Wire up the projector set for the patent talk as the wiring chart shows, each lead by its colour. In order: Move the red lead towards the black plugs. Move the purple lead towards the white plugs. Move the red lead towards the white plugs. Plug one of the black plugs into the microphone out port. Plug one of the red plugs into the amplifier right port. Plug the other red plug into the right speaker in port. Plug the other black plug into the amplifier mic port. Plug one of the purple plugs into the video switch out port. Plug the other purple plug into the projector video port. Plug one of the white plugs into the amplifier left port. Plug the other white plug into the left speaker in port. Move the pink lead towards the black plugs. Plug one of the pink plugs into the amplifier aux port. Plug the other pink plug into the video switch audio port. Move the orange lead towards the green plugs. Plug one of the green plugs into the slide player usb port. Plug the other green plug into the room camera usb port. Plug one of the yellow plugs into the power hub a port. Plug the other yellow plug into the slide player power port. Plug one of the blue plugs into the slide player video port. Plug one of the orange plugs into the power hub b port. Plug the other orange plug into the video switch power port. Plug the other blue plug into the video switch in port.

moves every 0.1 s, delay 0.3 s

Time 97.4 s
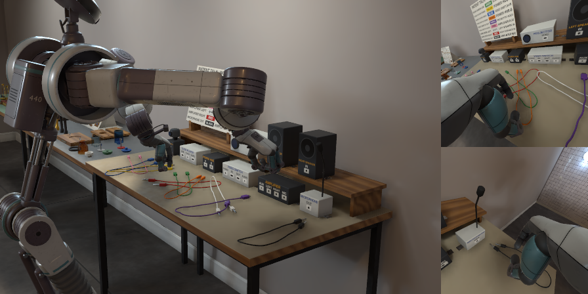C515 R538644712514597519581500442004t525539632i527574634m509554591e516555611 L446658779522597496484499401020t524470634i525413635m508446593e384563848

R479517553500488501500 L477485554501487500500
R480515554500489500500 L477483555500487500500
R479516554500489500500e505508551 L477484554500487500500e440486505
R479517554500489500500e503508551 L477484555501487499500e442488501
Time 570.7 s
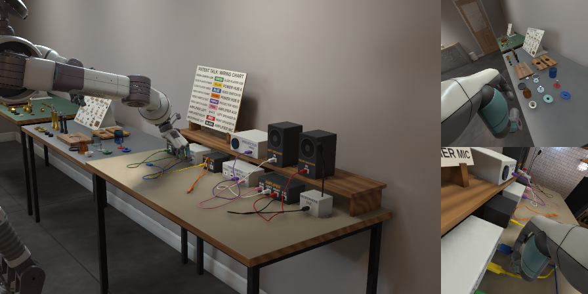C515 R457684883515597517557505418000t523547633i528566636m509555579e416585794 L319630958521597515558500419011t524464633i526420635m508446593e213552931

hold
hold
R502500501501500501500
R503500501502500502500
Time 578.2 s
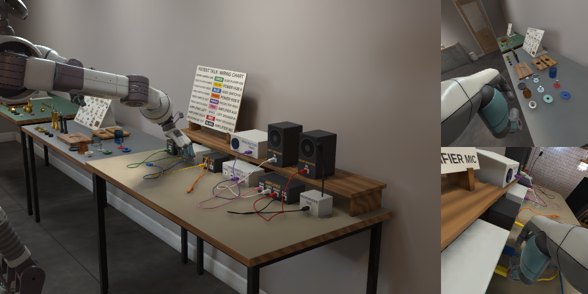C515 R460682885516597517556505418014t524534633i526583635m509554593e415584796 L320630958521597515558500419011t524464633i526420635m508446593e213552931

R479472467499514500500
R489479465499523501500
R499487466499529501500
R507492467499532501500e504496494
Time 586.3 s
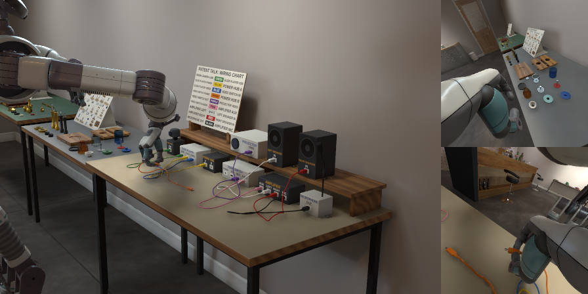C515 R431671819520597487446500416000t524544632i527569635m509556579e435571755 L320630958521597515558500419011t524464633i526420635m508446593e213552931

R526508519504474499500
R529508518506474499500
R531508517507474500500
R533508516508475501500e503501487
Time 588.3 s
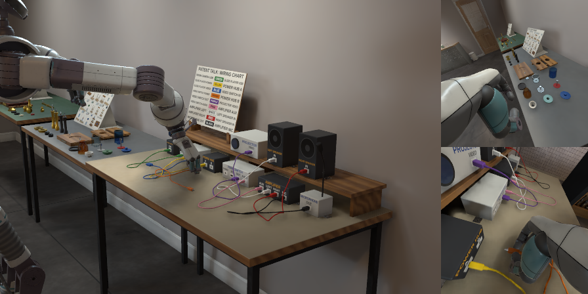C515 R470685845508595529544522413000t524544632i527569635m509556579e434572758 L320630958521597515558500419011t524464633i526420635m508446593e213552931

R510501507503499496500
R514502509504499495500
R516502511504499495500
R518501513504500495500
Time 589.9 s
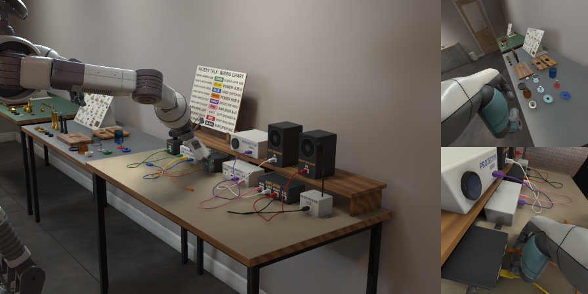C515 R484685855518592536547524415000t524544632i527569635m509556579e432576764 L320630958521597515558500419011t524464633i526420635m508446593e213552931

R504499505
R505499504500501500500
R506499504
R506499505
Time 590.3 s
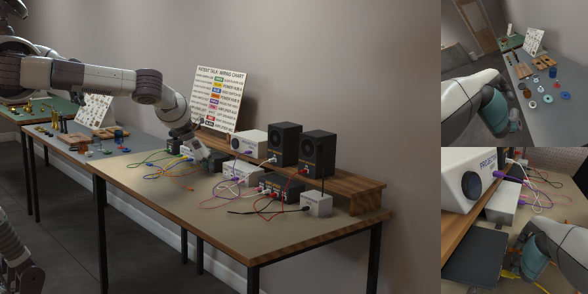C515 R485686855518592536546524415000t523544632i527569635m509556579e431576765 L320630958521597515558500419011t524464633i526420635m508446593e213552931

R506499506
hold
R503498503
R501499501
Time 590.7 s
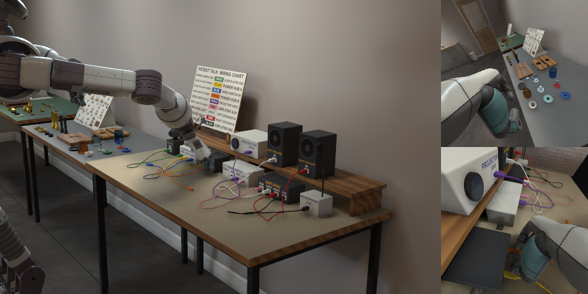C515 R486686856518592536546524415000t523544632i527569635m509556579e431577766 L320630958521597515558500419011t524464633i526420635m508446593e213552931

R500499500
hold
R499499501
hold
hold
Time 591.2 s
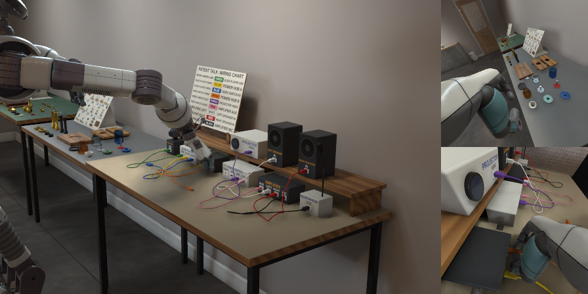C515 R486686856518591536546524415000t523544632i527569635m509556579e431576766 L320630958521597515558500419011t524464633i526420635m508446593e213552931

R500499501
Rt504517492i504482489
Rt501504499i501495498
Rt500499500i500500501
R500499501i500501500
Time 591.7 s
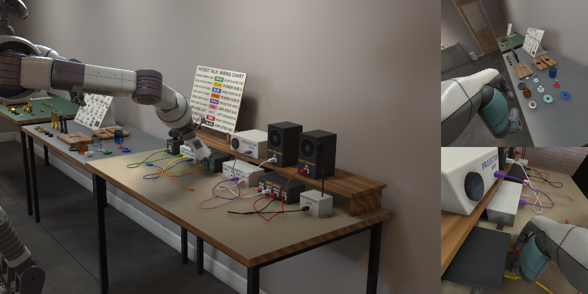C515 R486686856518592536546524415000t523544632i527569635m509556579e431576766 L320630958521597515558500419011t524464633i526420635m508446593e213552931

Rt500499499
Ri500500499
Rt500497499i500503499
Rt501492500i499509499m500499505
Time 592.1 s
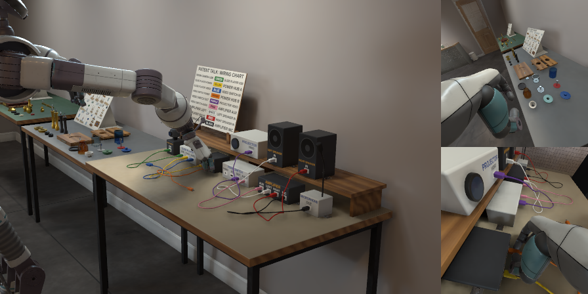C515 R486685856518592536546524415001t523542633i527571636m509556579e431576766 L320630958521597515558500419011t524464633i526420635m508446593e213552931

Rt501489501i499513499m500500507
Rt501494501i499509500m500500507
Rt500499501i499503501m500500508
Rm500500506
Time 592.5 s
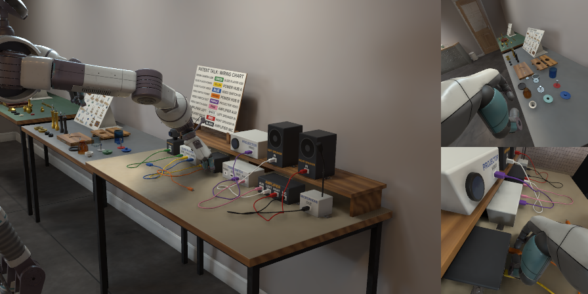C515 R486685856518592536546524415012t524535632i526579635m509555583e431576766 L320630958521597515558500419011t524464633i526420635m508446593e213552931

Ri500499500m500499506
hold
hold
hold
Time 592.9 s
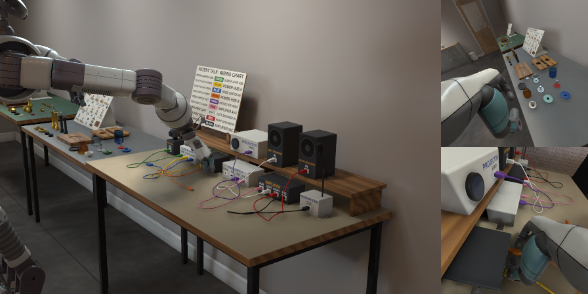C515 R486685856518592536546524415015t524534633i526583636m509555591e431576766 L320630958521597515558500419011t524464633i526420635m508446593e213552931

R499498499
R498494498
R495487496
R488478492e507480486
R480472485500502500500
R473469476499506500500
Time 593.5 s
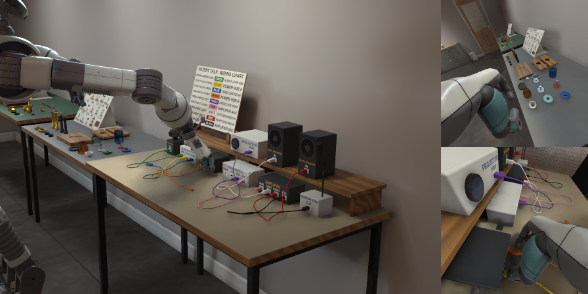C515 R485684856518592536546524415014t524534633i526582635m509554593e432574764 L320630958521597515558500419011t524464633i526420635m508446593e213552931

R471472470498512499500
R476477467497520499500
R482484468495527499500
R488489470494531499500
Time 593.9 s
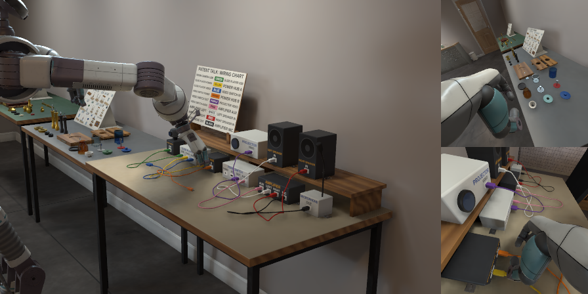C515 R477673849521591535542524412014t524534633i526582635m509554593e435565755 L320630958521597515558500419011t524464633i526420635m508446593e213552931

R491494471494532500500
R493497470494533500500e498506506
R493499470494533500500e498507505
R493502471494533500500
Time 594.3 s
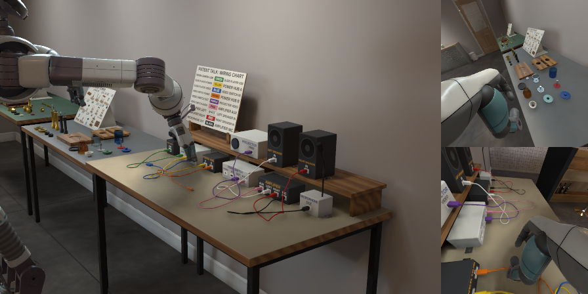C515 R471666835533592520508518402014t524534633i526582635m509554593e435565754 L320630958521597515558500419011t524464633i526420635m508446593e213552931

R493508471494533502500
R494512471494533502500
R496513471494533503500
R496517470495532503500
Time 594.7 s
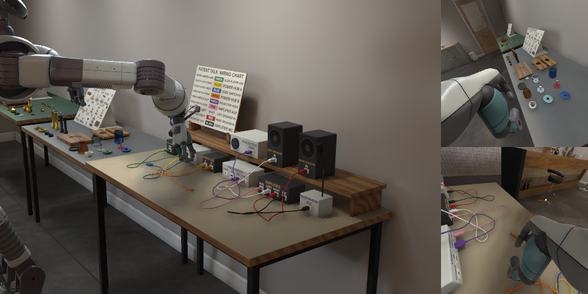C515 R468666823537593497465511407014t524534633i526582635m509554593e435569754 L320630958521597515558500419011t524464633i526420635m508446593e213552931

R497518472496529503500
R498523476497523502500
R500525481498516502500
R501521489499508501500
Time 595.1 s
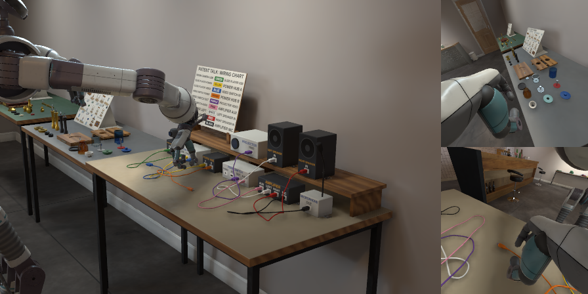C515 R465672810528593476428504431014t524534633i526582635m509554593e434576752 L320630958521597515558500419011t524464633i526420635m508446593e213552931

R502514495
R501507499
R500503499
hold
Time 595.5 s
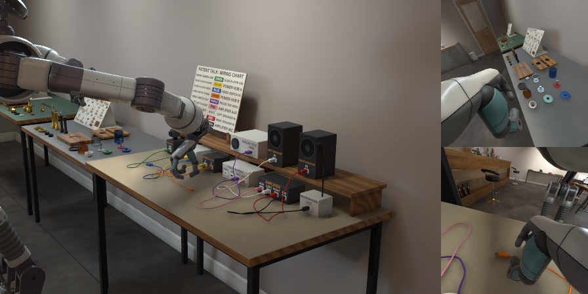C515 R465681803520593469416500446014t524534633i526582635m509554593e433582751 L320630958521597515558500419011t524464633i526420635m508446593e213552931

hold
R501502498
R502503495
R504507489
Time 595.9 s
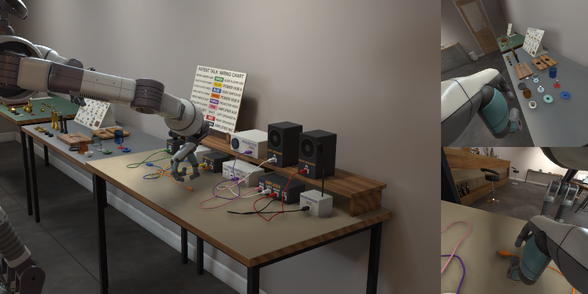C515 R465682803521593469416501446014t524534633i526582635m509554593e433583751 L320630958521597515558500419011t524464633i526420635m508446593e213552931

R506510486500499500500
R506515487
R504517492
R502515496
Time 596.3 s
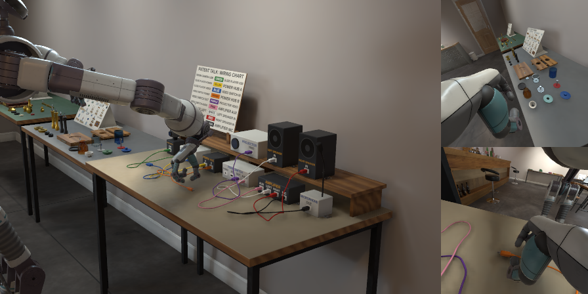C515 R466684801521593469416501446014t524534633i526582635m509554593e433584749 L320630958521597515558500419011t524464633i526420635m508446593e213552931

R501510499
R501504500
hold
hold
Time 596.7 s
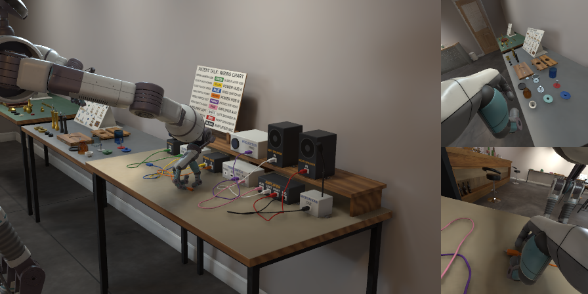C515 R468690797521593469416500445014t524534633i526582635m509554593e432587749 L320630958521597515558500419011t524464633i526420635m508446593e213552931

hold
R500502500499500501500
hold
Rt500499501
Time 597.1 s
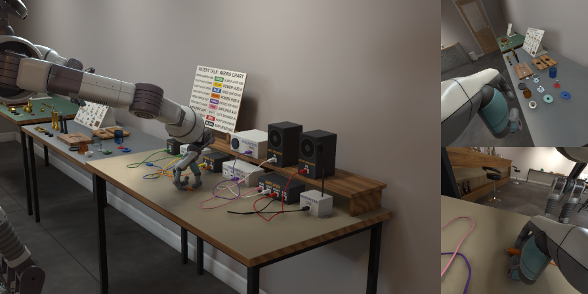C515 R468690797521593469416501445013t524534633i526582635m509554593e432587749 L319630958521597515558500419011t524464633i526420635m508446593e213552931

hold
R500501500t499502501i500497501
R500499500t499504500i500495500
R500498500
Rt500503500i501495500
R500499500i500495500
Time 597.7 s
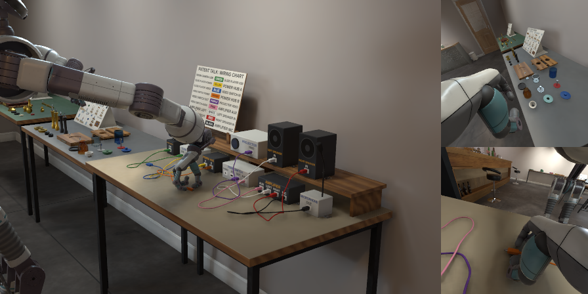C515 R468690798521593469416500445012t524535633i526581635m509554593e432587750 L319630958521597515558500419011t524464633i526420635m508446593e213552931

Rt500502500i500495500
Rt500502500i500495500
Rt500503500i501495500
Rt500504500i500495500
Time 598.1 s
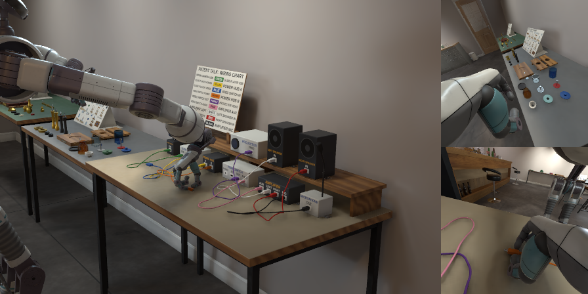C515 R468689797520593468416500445005t524539633i527575635m509554593e432587750 L320630958521597515558500419011t524464633i526420635m508446593e213552931

R500501500t500504500i500498500
R500498500t501509496i502491495m500500498
R499493501t503518490i504482488m500499496
R499484503500498500500t504526484i506475482
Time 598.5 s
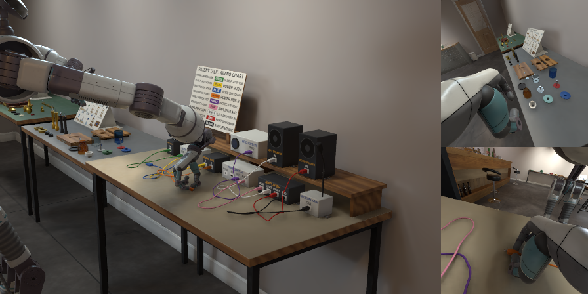C515 R468689797520593468416500445001t524541634i527570636m509554593e432587750 L320630958521597515558500419011t524464633i526420635m508446593e213552931

R500474505500495500500t504525485m500500496e505481496
R502472508500489500500t505527484i506474481m500500496e505478499
R505475511500480500500m500500496e504478503
R508483514500473500500m500500496
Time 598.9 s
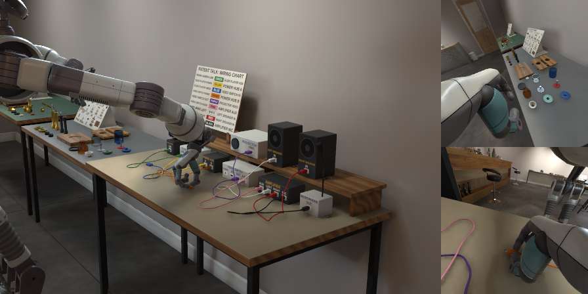C515 R468685798521593469417500444000t524543633i527570636m509553589e433583749 L320630958521597515558500419011t524464633i526420635m508446593e213552931

R510488515500470500500
R511492515499469500500i506473481m500500496
R511494514499468500500
R512495514500467500500m500501497
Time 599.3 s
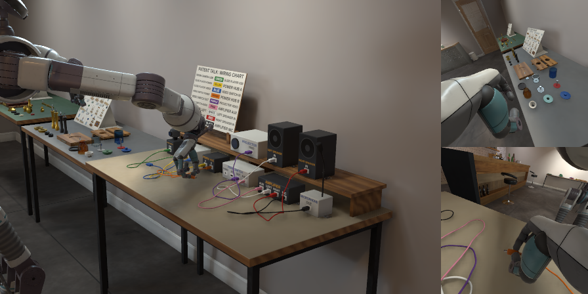C515 R471676803529593477437500423000t524543633i527570636m509554584e435575750 L320630958521597515558500419011t524464633i526420635m508446593e213552931

R512499514500468500500
R512502514501468500500
R512506514501468499500m500501498
R513508514501468499500
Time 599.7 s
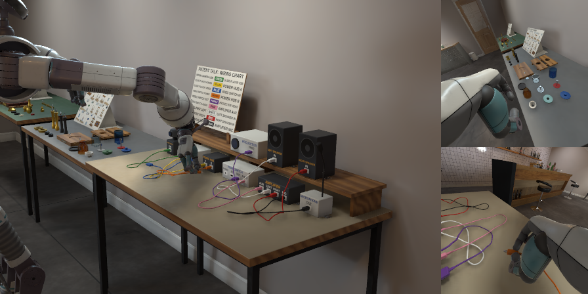C515 R475674809536593491476499403000t524543633i527569636m509554580e435570750 L320630958521597515558500419011t524464633i526420635m508446593e213552931

R514511515500469500500e502492494
R515514514500473500500e501495497
R515517514501479500500
R513516512501486499500
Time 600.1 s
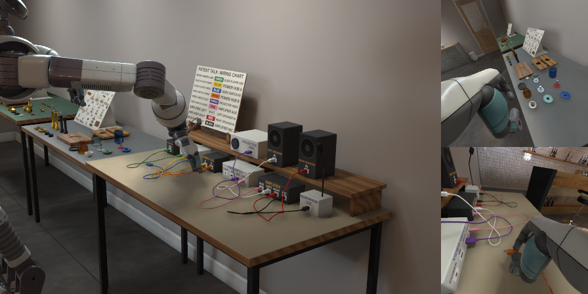C515 R480676816536593507520500402000t524543633i527569636m509555578e436566748 L320630958521597515558500419011t524464633i526420635m508446593e213552931

R510514508
R506509504
R503504501501500500500
R500502500
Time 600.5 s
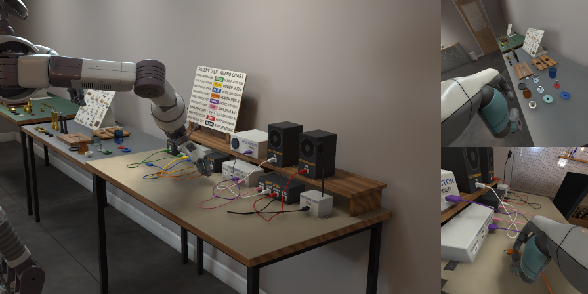C515 R486683821533593516545499411000t524543633i527569636m509556578e436568749 L320630958521597515558500419011t524464633i526420635m508446593e213552931

hold
hold
hold
R502500501
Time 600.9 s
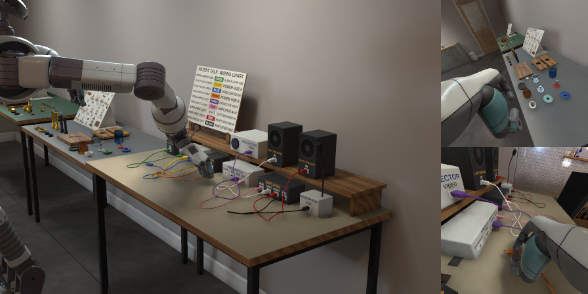C515 R487684822533593517546500411000t524543633i527569636m509556578e436568749 L320630958521597515558500419011t524464633i526420635m508446593e213552931

R504500502
R508500505
R511500507
R515500510501499500500
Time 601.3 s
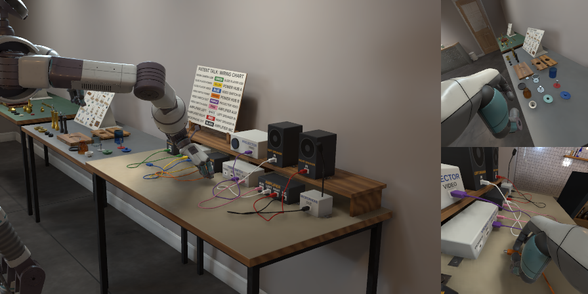C515 R488684823533593517546500411000t524543633i527569636m509556578e436569750 L320630958521597515558500419011t524464633i526420635m508446593e213552931

R517500511
R519500512
R518500512
R516500512
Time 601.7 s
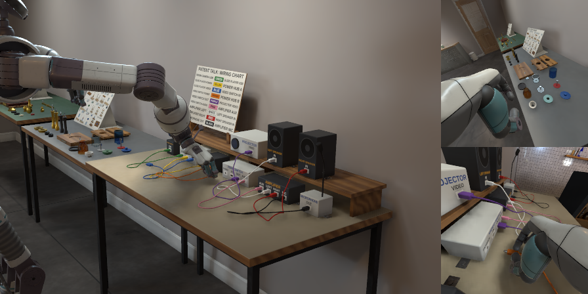C515 R493684826533593518546501411000t524543633i527569636m509556578e435570753 L320630958521597515558500419011t524464633i526420635m508446593e213552931

R512500510
R509500506
R505500504
R503499502
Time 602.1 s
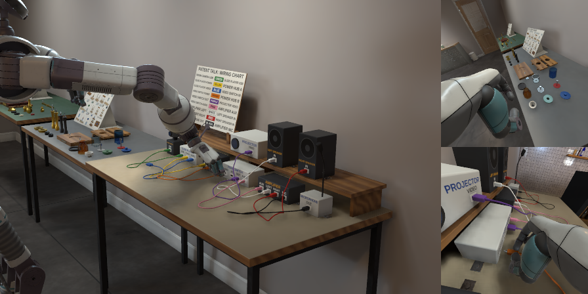C515 R500685831533593518546501411000t524543633i527569636m509556578e434572758 L320630958521597515558500419011t524464633i526420635m508446593e213552931

hold
R502500501
hold
hold
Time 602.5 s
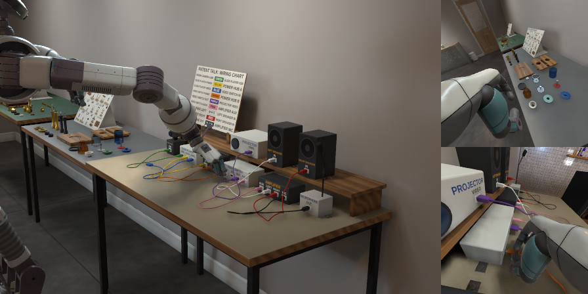C515 R501684831533593518546501411000t523543633i527570637m509556578e433573759 L319630958521597515558500419011t524464633i526420635m508446593e213552931

hold
R502500502
R504500504500501500500
R505500505500502500500
R507501504
R507500504
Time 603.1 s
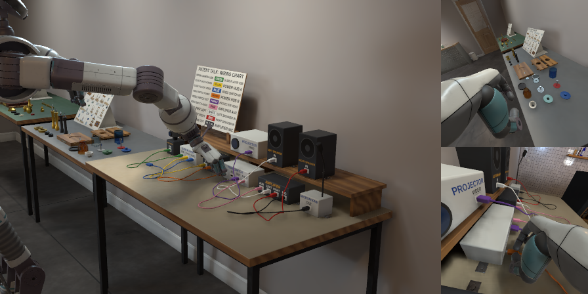C515 R501684831533593518546501411000t523543633i527570637m509556578e433573760 L320630958521597515558500419011t524464633i526420635m508446593e213552931

R507501505
R506501504
hold
R502500502t508526485i506473479
